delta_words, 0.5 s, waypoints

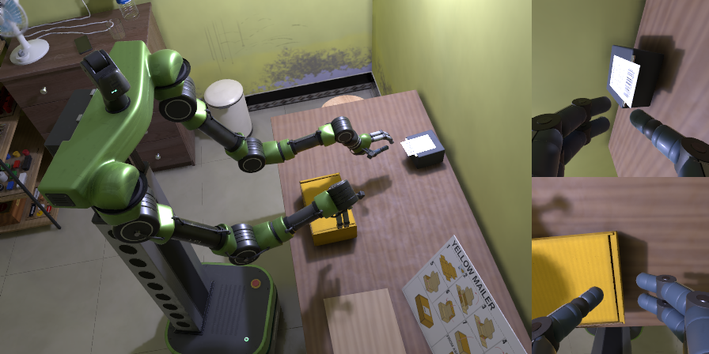R 27 1422 955, 0 100 0, 15 0 -99, 34, tips 0 -26 145, 12 25 147, -12 25 146. L 238 1446 1292, 88 40 26, -37 91 -16, 19, tips 0 18 145, 12 -18 146, -12 -18 146. Base. Camera 2339, -12 77 63, 99 16 0

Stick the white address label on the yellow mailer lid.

R right 0 open 1t500500500i500500500m500500500 L right 62 down 55 away 14 tipaway 5 cw 3 tipright 9 open 1t500500500i500500500m500500500 B500500500
